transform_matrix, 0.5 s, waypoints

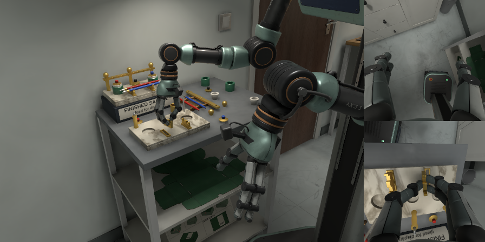R 513 -220 74, 12 18 -98, 89 41 19, 2, tips 0 -10 145, 12 10 146, -12 10 146. L 432 241 141, 42 0 -91, 0 -100 0, 126, tips 0 75 145, 12 -74 147, -12 -74 147. Base. Camera 584 670 534, -12 -88 -46, -98 16 -6
right matrix: -0.430 0.894 0.121 0.513 0.895 0.406 0.184 -0.220 0.115 0.188 -0.975 0.074; gripper: 0.002; thumb: 0.000 -0.010 0.145; index: 0.012 0.010 0.146; middle: -0.012 0.010 0.146
left matrix: 0.908 -0.001 0.419 0.432 0.001 -1.000 -0.003 0.241 0.419 0.003 -0.908 0.141; gripper: 0.126; thumb: 0.000 0.075 0.145; index: 0.012 -0.074 0.147; middle: -0.012 -0.074 0.147
base: 0.000 0.000 0.000

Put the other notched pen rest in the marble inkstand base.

right matrix: -0.385 0.911 0.147 0.526 0.915 0.357 0.186 -0.216 0.117 0.206 -0.972 0.063; gripper: 0.000; thumb: 0.000 0.007 0.135; index: 0.012 -0.005 0.140; middle: -0.012 -0.003 0.140
left matrix: 0.908 -0.001 0.420 0.431 0.000 -1.000 -0.003 0.241 0.420 0.003 -0.908 0.142
